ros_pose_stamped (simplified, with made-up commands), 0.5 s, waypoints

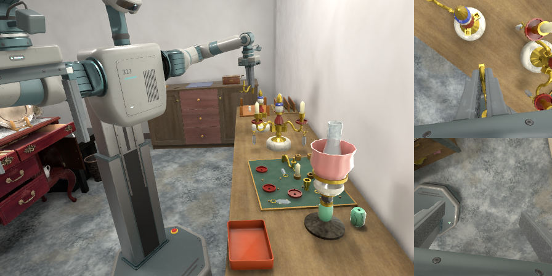R 454 -478 442, 0 0 -100, 0 -100 0, 128. L 226 705 319, 5 6 -100, 98 -22 3, 9. Base. Camera 929 -608 594, -59 72 -37, 79 60 -9
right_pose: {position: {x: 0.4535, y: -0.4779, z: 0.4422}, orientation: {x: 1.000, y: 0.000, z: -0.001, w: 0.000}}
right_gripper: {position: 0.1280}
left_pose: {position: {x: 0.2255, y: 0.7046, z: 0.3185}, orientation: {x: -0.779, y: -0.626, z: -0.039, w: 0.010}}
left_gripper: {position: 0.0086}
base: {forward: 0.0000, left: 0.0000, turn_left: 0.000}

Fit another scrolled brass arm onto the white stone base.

right_pose: {position: {x: 0.4539, y: -0.4779, z: 0.4420}, orientation: {x: 1.000, y: 0.000, z: -0.001, w: 0.001}}
left_pose: {position: {x: 0.2056, y: 0.7720, z: 0.2283}, orientation: {x: -0.820, y: -0.559, z: -0.098, w: 0.066}}
left_gripper: {position: 0.0000}
